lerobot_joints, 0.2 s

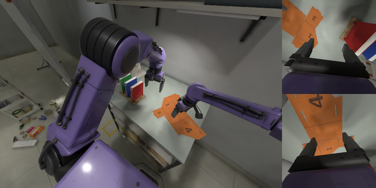R joints 111 14 63 86 -45 -77 28, 519 6 880, 4 9 -99, -84 54 1, 85. L joints 146 -11 -6 87 36 -72 12, 555 217 965, -1 -3 -100, 0 100 -3, 94. Torso joints 679. Base. Camera 118 42 1395, 58 36 -73, 53 -85 0
{"right_j1.pos": 110.9, "right_j2.pos": 13.6, "right_j3.pos": 63.2, "right_j4.pos": 86.2, "right_j5.pos": -45.4, "right_j6.pos": -77.0, "right_j7.pos": 28.1, "right_grip.pos": 90, "left_j1.pos": 146.1, "left_j2.pos": -11.0, "left_j3.pos": -6.5, "left_j4.pos": 87.1, "left_j5.pos": 36.2, "left_j6.pos": -71.9, "left_j7.pos": 12.3, "left_grip.pos": 100, "t1.pos": 679.0, "forward.pos": 0.0, "left.pos": 0.0, "turn_left.pos": 0.0}

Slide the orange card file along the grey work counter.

{"right_j1.pos": 108.6, "right_j2.pos": 12.9, "right_j3.pos": 61.5, "right_j4.pos": 86.1, "right_j5.pos": -48.4, "right_j6.pos": -73.5, "right_j7.pos": 27.6, "right_grip.pos": 90, "left_j1.pos": 138.6, "left_j2.pos": -11.5, "left_j3.pos": -5.3, "left_j4.pos": 87.5, "left_j5.pos": 34.2, "left_j6.pos": -61.5, "left_j7.pos": 9.1, "left_grip.pos": 100, "t1.pos": 678.9, "forward.pos": 0.0, "left.pos": 0.0, "turn_left.pos": 0.0}
